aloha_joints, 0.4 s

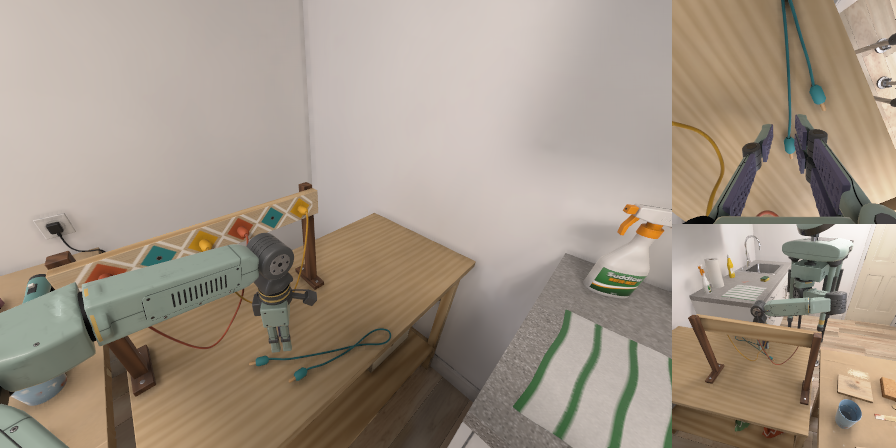R joints -52 106 91 123 78 81 37, 624 -71 828, 1 2 -100, -96 30 0, 27. Torso joints 607. Base. Camera 238 -37 1360, 78 -35 -51, -41 -91 0
[-0.899, 1.852, 1.587, 2.148, 1.357, 1.418, 0.641, 0.23, 0.607, 0.000, 0.000, 0.000]

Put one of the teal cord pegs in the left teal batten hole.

[-0.988, 1.841, 1.606, 2.140, 1.377, 1.421, 0.722, 0.23, 0.607, 0.000, 0.000, 0.000]
